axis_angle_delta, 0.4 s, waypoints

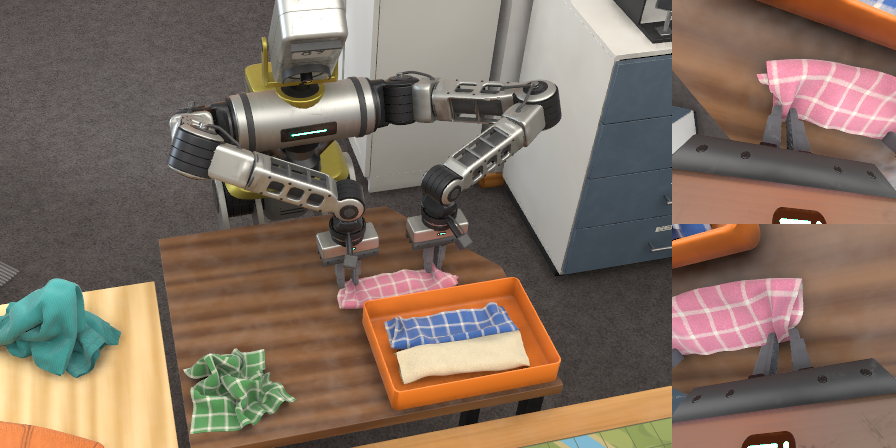R 374 10 815, 0 3 -100, 1 -100 -3, 17. L 378 187 815, 1 0 -100, 0 -100 0, 9. Base. Camera 1632 -406 2164, -71 22 -67, 28 96 2

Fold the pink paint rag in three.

right position: 0.0 0.5 -0.3; rotation: 0.77 0.64 -0.07 0.1; gripper: 0.9
left position: 0.0 0.0 -0.3; rotation: -0.45 0.81 -0.37 0.3; gripper: 0.8
base: 0.0 0.0 0.0
